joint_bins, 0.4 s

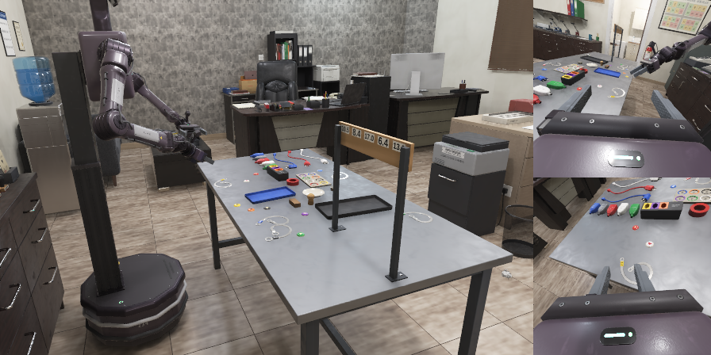R joints -20 38 -33 107 5 -16 -146, 421 -123 139, 73 38 -57, 36 -92 -15, 43. L joints 38 55 -86 65 0 72 -133, 454 210 205, 12 -99 -7, -99 -13 10, 110. Torso joints 866. Base. Camera -37 -1791 634, 40 86 -33, 90 -43 -3

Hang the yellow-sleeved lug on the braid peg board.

179 82 95 74 145 81 102 68 128 128 128 129 128 128 128 255 128 128 128 128
